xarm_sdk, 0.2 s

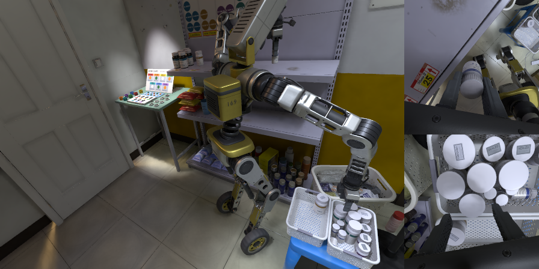R 318 -425 573, 0 0 -100, -68 -73 0, 64. L 342 135 1203, 0 0 -100, -52 -85 0, 31. Base. Camera -435 -756 1448, 25 81 -53, 91 -39 -15
right.set_servo_cartesian([317.9, -424.8, 572.8, -179.8, -0.1, -42.9])
right.set_gripper_position(492)
left.set_servo_cartesian([342.3, 135.4, 1202.5, 179.9, -0.2, -31.5])
left.set_gripper_position(240)
base.move(0.0, 0.0, 0.0)

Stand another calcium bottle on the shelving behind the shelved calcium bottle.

right.set_servo_cartesian([317.9, -424.8, 559.8, -179.8, -0.1, -42.9])
left.set_servo_cartesian([342.3, 135.3, 1202.6, 179.9, -0.2, -31.5])
left.set_gripper_position(167)
base.move(-0.3, 0.0, 0.0)
